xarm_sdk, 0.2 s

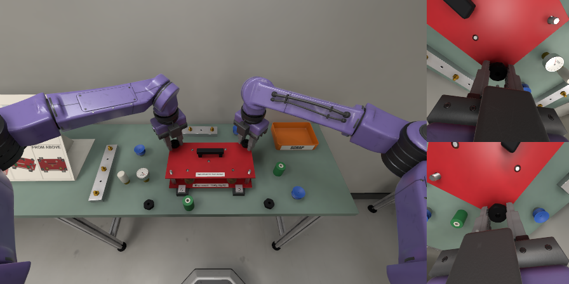R 538 -113 111, 0 0 -100, 73 69 0, 31. L 536 132 112, 0 0 -100, -55 83 0, 30. Base. Head 0 52. Camera 126 0 636, 62 0 -78, 0 -100 0
right.set_servo_cartesian([538.1, -112.9, 111.1, -179.9, 0.2, 133.4])
right.set_gripper_position(276)
left.set_servo_cartesian([535.8, 132.4, 111.5, 180.0, -0.2, -146.4])
left.set_gripper_position(270)
base.move(0.0, 0.0, 0.0)
head.move(0.0, 51.6)

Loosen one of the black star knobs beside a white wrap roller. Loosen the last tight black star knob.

right.set_servo_cartesian([537.3, -110.9, 111.0, -179.9, 0.2, 172.4])
right.set_gripper_position(6)
left.set_servo_cartesian([535.0, 131.4, 111.4, 180.0, -0.2, -107.9])
left.set_gripper_position(12)
head.move(-0.2, 51.6)
